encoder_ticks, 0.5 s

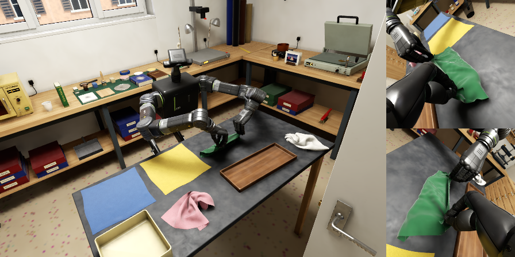R joints 101 30 -71 70 109 -82 -42, 588 -106 101, 0 0 -100, 12 99 -1, 0, tips 14 44 124, 21 47 125, 5 54 127, -13 47 122, -28 49 109. L joints 95 24 -63 68 106 -89 -51, 569 69 88, 0 0 -100, 12 99 0, 0, tips 14 -41 124, 21 -51 126, 2 -48 125, -13 -47 122, -28 -49 109. Torso joints 180. Base. Camera 1319 -738 823, -70 46 -54, 59 80 -8
3195,2395,1242,2841,3288,1118,1569,0,14,44,124,21,47,125,5,54,127,-13,47,122,-28,49,109,3133,2318,1336,2819,3253,1030,1467,0,14,-41,124,21,-51,126,2,-48,125,-13,-47,122,-28,-49,109,180,0,0,2048

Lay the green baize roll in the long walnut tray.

3178,2370,1220,2775,3287,1139,1513,0,20,77,106,18,29,115,5,41,120,-13,47,122,-28,50,109,3119,2298,1330,2769,3238,1038,1426,0,20,-76,106,19,-29,115,5,-38,120,-13,-48,122,-27,-49,109,179,0,0,2048
